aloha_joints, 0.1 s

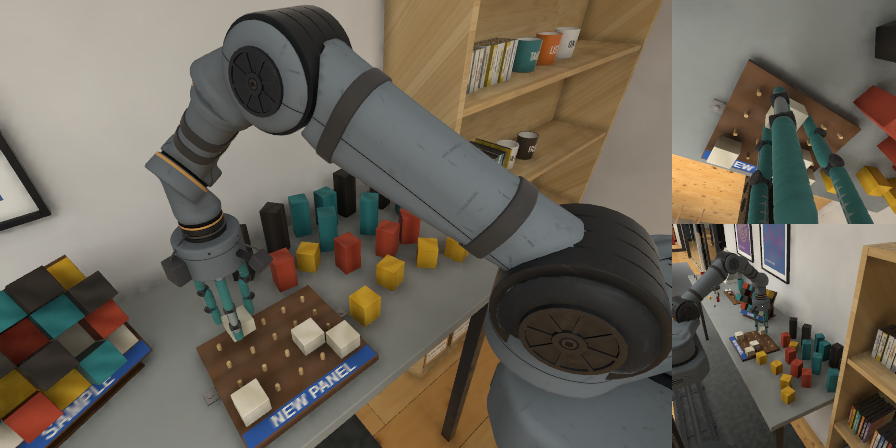R joints -64 43 53 80 -15 55 -68, 546 295 65, 0 0 -100, 96 -29 0, 51. Torso joints 833. Base. Camera 89 398 557, 65 -50 -57, -63 -77 -5
[-1.112, 0.757, 0.928, 1.396, -0.257, 0.960, -1.179, 0.40, 0.833, 0.000, 0.000, 0.000]

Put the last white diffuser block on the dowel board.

[-1.117, 0.762, 0.943, 1.392, -0.253, 0.946, -1.141, 0.25, 0.833, 0.000, 0.000, 0.000]
